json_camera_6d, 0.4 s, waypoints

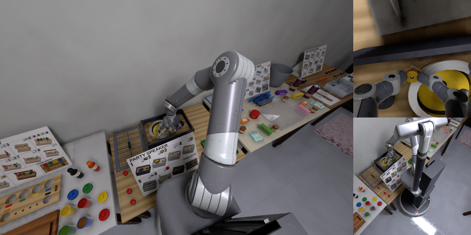R -34 101 942, 0 64 77, -98 15 -13, 17, tips 0 -21 175, 30 107 170, 0 19 177, -30 105 172. Base. Camera 941, 0 -64 -77
{"arm": {"position": [-0.034, 0.101, 0.942], "rotation": [0.198, 0.751, -0.630, -0.980, 0.150, -0.128], "gripper": 0.017, "thumb": [0.000, -0.021, 0.175], "index": [0.030, 0.107, 0.170], "middle": [0.000, 0.019, 0.177], "ring": [-0.030, 0.105, 0.172]}, "base": [0.000, 0.000, 0.000]}

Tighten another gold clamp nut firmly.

{"arm": {"position": [-0.034, 0.101, 0.942], "rotation": [-0.038, 0.764, -0.644, -0.999, -0.030, 0.023], "gripper": 0.002, "thumb": [0.000, 0.008, 0.160], "index": [0.030, 0.103, 0.173], "middle": [0.000, -0.026, 0.151], "ring": [-0.030, 0.098, 0.175]}, "base": [0.000, 0.000, 0.000]}
